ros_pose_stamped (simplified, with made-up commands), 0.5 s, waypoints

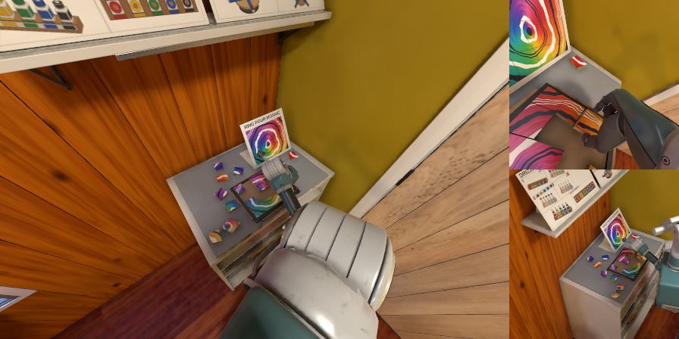R 284 -538 909, 9 -4 -100, -29 -96 1, 27, tips 15 18 124, 15 74 125, 6 45 63, -10 42 56, -22 42 51. Base. Head -53 49. Camera 98 -67 1557, 40 -52 -76, -80 -60 0
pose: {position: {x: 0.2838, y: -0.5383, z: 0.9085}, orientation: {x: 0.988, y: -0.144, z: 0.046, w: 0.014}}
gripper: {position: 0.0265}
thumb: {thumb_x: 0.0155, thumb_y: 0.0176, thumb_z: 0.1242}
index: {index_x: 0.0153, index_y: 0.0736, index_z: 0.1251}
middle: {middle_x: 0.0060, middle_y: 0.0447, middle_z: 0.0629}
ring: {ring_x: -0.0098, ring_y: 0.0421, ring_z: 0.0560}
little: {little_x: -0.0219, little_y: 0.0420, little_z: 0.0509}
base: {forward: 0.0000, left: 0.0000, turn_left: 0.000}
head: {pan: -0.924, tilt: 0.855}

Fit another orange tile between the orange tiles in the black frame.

pose: {position: {x: 0.2838, y: -0.5379, z: 0.9046}, orientation: {x: 0.989, y: -0.144, z: 0.031, w: 0.010}}
gripper: {position: 0.0115}
thumb: {thumb_x: 0.0159, thumb_y: 0.0275, thumb_z: 0.1225}
index: {index_x: 0.0162, index_y: 0.0647, index_z: 0.1236}
middle: {middle_x: 0.0060, middle_y: 0.0447, middle_z: 0.0628}
ring: {ring_x: -0.0099, ring_y: 0.0422, ring_z: 0.0559}
little: {little_x: -0.0212, little_y: 0.0412, little_z: 0.0516}
base: {forward: -0.0002, left: 0.0000, turn_left: 0.000}
head: {pan: -0.923, tilt: 0.853}
